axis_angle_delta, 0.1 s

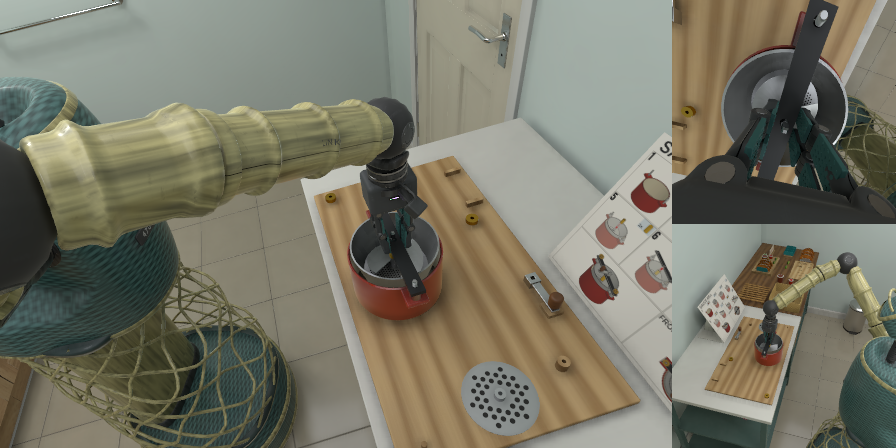R 700 1 164, 0 0 -100, -93 -37 0, 26. Camera 758 -513 747, -21 67 -72, 98 13 -16

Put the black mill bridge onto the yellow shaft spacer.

position: 0.1 0.0 -0.2; rotation: -0.56 -0.58 0.59 0.9; gripper: 4.2
